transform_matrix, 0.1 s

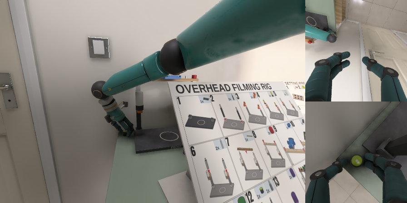R 629 -341 21, 6 -43 -90, -98 -20 3, 42, tips 0 -30 145, 12 29 146, -12 29 146. L 576 -2 532, 38 -18 -91, 42 91 0, 28, tips 0 23 145, 12 -22 147, -12 -22 147. Base. Head -46 11. Camera 170 -67 268, 69 -70 -18, -72 -70 0
right matrix: 0.194 -0.979 0.061 0.629 -0.881 -0.201 -0.428 -0.341 0.431 0.029 -0.902 0.021; gripper: 0.042; thumb: 0.000 -0.030 0.145; index: 0.012 0.029 0.146; middle: -0.012 0.029 0.146
left matrix: -0.822 0.422 0.382 0.576 0.382 0.906 -0.180 -0.002 -0.422 -0.002 -0.906 0.532; gripper: 0.028; thumb: 0.000 0.023 0.145; index: 0.012 -0.022 0.147; middle: -0.012 -0.022 0.147
base: 0.000 0.000 0.000
head: -0.800 0.184

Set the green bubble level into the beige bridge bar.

right matrix: 0.192 -0.979 0.063 0.629 -0.882 -0.200 -0.427 -0.341 0.431 0.026 -0.902 0.021; gripper: 0.038; thumb: 0.000 -0.026 0.145; index: 0.012 0.025 0.146; middle: -0.012 0.025 0.146
left matrix: -0.822 0.422 0.382 0.576 0.382 0.906 -0.180 -0.002 -0.423 -0.002 -0.906 0.532
head: -0.798 0.185
